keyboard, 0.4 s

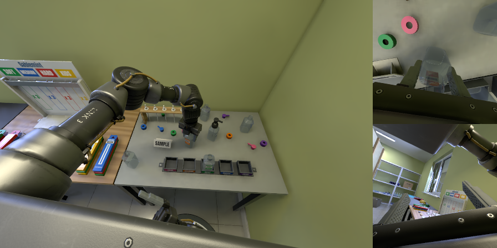R -154 459 53, -82 -50 27, 52 -47 71, 110. L 19 647 439, 0 100 0, 87 0 -50, 54. Base. Head 9 51. Camera 724, 0 77 64, 100 0 0

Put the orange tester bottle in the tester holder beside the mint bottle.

L> r22 s4 x3
